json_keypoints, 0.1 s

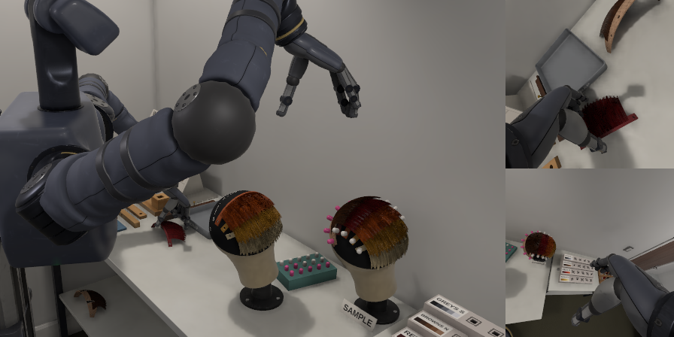R 487 -148 618, 0 0 -100, 100 0 0, 96, tips 15 -12 123, 21 106 124, 4 106 125, -13 107 122, -28 104 102. L 282 596 36, -31 -11 -94, -89 -31 33, 63, tips 15 7 125, 15 -100 126, 6 -44 74, -10 -40 66, -22 -39 59. Base. Camera 189 -1001 849, 20 91 -36, 98 -21 3
{"right": {"points": [487.0, -148.1, 738.4, 428.8, -148.0, 618.5, 544.8, -148.2, 618.4], "thumb": [14.9, -12.0, 123.1], "index": [21.1, 105.6, 124.2], "middle": [3.9, 106.3, 125.3], "ring": [-12.5, 106.7, 121.6], "little": [-28.1, 104.4, 102.2]}, "left": {"points": [319.2, 609.0, 148.8, 244.3, 583.0, 49.5, 318.7, 608.7, 21.8], "thumb": [15.2, 6.6, 124.5], "index": [15.2, -99.9, 125.6], "middle": [6.1, -43.7, 74.0], "ring": [-9.8, -40.4, 66.0], "little": [-21.8, -39.5, 59.2]}, "base": [0.0, 0.0, 0.000]}

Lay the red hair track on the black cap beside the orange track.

{"right": {"points": [487.2, -148.3, 738.3, 429.0, -148.2, 618.4, 545.0, -148.3, 618.3]}, "left": {"points": [319.0, 609.3, 149.2, 251.0, 585.7, 47.3, 311.8, 606.6, 24.7], "thumb": [15.2, -4.7, 124.6], "index": [15.2, -89.1, 125.6], "middle": [6.1, -43.4, 73.7], "little": [-21.6, -39.5, 59.3]}}
